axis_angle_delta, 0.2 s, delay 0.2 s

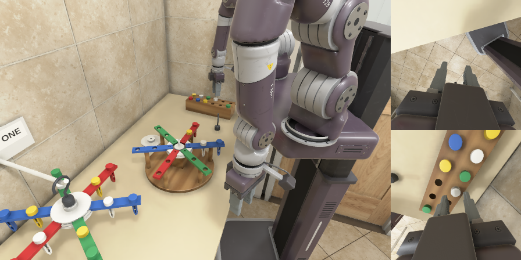R 226 -530 916, 0 0 -100, 26 -97 0, 34. L 221 281 986, -1 0 -100, -71 -70 1, 38. Base. Camera 337 657 1465, 0 -83 -56, -100 -1 1

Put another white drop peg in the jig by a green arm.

right position: 0.1 0.1 -2.9
left position: 0.0 0.0 0.0
base: 0.0 0.0 0.0
